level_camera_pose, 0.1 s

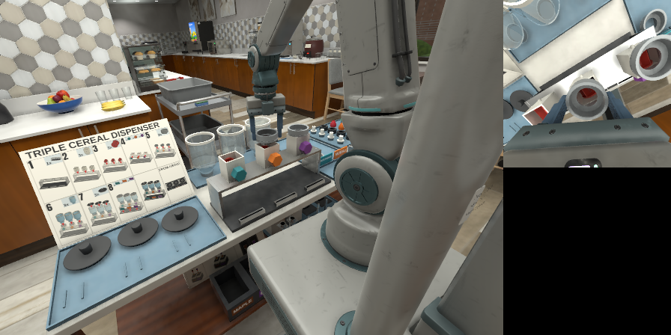R 28 278 681, 0 100 0, 99 0 13, 72. Base. Camera 502, -4 50 86, 100 7 0
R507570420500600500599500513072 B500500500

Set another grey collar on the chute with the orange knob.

R507573421499600500599501513064
